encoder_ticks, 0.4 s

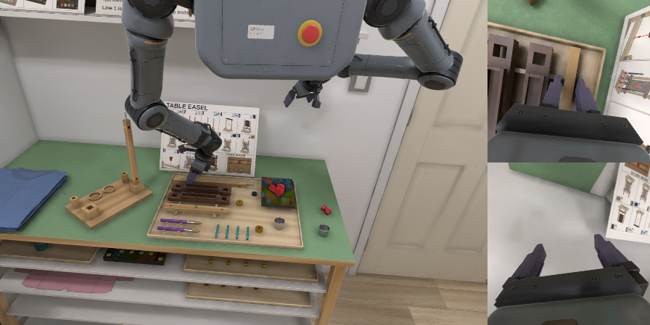R joints 18 58 -47 120 -29 -51 77, 480 -231 1134, 64 11 -76, -28 96 -9, 94. L joints 16 15 -55 59 -11 -73 -39, 385 210 824, 7 41 -91, 99 -15 0, 30. Torso joints 785. Base. Camera -728 149 1593, 84 -12 -52, -11 -99 5
2255,2706,1513,3419,1721,1465,2924,94,2229,2218,1419,2715,1928,1222,1610,30,785,0,0,2048

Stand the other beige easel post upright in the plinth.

2255,2706,1513,3419,1721,1465,2924,94,2229,2218,1418,2716,1928,1222,1610,0,785,0,0,2048
